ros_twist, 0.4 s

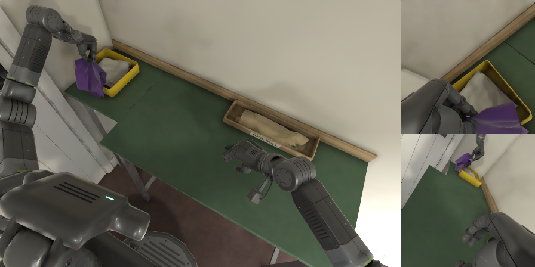R 471 -121 109, 7 19 -98, 33 92 20, 29, tips 15 25 125, 24 69 125, 6 68 125, -10 40 66, -22 39 59. L 578 548 133, -13 0 -99, -99 0 13, 0, tips 15 -35 125, 23 -49 125, 2 -46 125, -10 -43 56, -22 -42 51. Base. Camera 146 -154 775, 47 23 -85, 49 -87 4

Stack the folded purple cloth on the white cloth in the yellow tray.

right_twist: {linear: {x: 0.000, y: 0.000, z: 0.000}, angular: {x: 0.00, y: 0.00, z: 0.00}}
right_gripper: {position: 0.029}
right_thumb: {thumb_x: 0.000, thumb_y: 0.000, thumb_z: 0.000}
right_index: {index_x: 0.000, index_y: 0.000, index_z: 0.000}
right_middle: {middle_x: 0.000, middle_y: 0.000, middle_z: 0.000}
right_ring: {ring_x: 0.000, ring_y: 0.000, ring_z: 0.000}
right_little: {little_x: 0.000, little_y: 0.000, little_z: 0.000}
left_twist: {linear: {x: 0.054, y: 0.000, z: -0.034}, angular: {x: -0.01, y: 0.06, z: 0.00}}
left_gripper: {position: 0.000}
left_thumb: {thumb_x: 0.000, thumb_y: 0.000, thumb_z: 0.000}
left_index: {index_x: 0.000, index_y: 0.000, index_z: 0.000}
left_middle: {middle_x: 0.000, middle_y: 0.000, middle_z: 0.000}
left_ring: {ring_x: 0.000, ring_y: 0.000, ring_z: 0.000}
left_little: {little_x: 0.000, little_y: 0.000, little_z: 0.000}
cmd_vel: {linear: {x: 0.000, y: 0.000}, angular: {z: 0.000}}
